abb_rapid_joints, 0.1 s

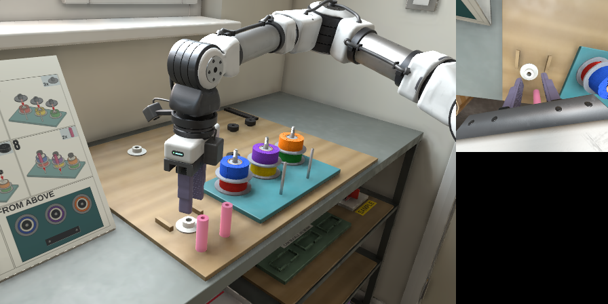R joints 18 103 -92 114 101 -83 73, 586 286 61, 0 0 -100, 39 -92 0, 38. Torso joints 563. Base. Camera 185 676 404, 59 -70 -41, -74 -67 7
MoveAbsJ [17.7,102.6,-92.0,114.0,100.9,-83.3,72.6], vmax, fine, tool0;
g_MoveTo 37.7;
Set_torso [562.8];
Set_base [0.0,0.0,0.0];

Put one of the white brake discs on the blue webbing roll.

MoveAbsJ [16.5,101.3,-93.6,113.8,98.9,-82.4,72.6], vmax, fine, tool0;
Set_base [0.0,-0.1,0.0];
